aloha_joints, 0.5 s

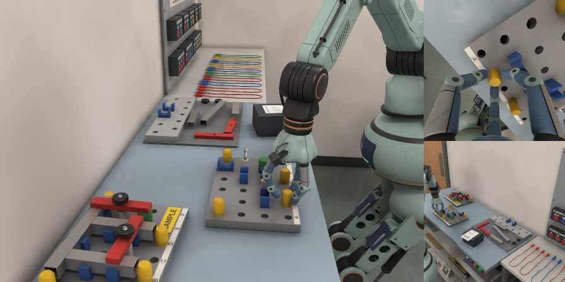R joints -52 40 87 -10 46 118, 345 453 905, 5 2 -100, 51 -86 0, 30, tips 0 -22 147, 20 11 146, -20 12 147. Torso joints 277. Base. Camera 425 1221 1370, 11 -91 -41, -99 -12 0
[-0.905, 0.701, 1.521, -0.182, 0.796, 2.064, 0.21, 0.000, -0.022, 0.147, 0.020, 0.011, 0.146, -0.020, 0.012, 0.147, 0.277, 0.000, 0.000, 0.000]

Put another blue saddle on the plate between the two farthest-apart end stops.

[-0.864, 0.590, 1.527, -0.172, 0.889, 1.943, 0.21, 0.000, -0.022, 0.147, 0.020, 0.012, 0.146, -0.019, 0.012, 0.147, 0.277, 0.000, 0.000, 0.000]
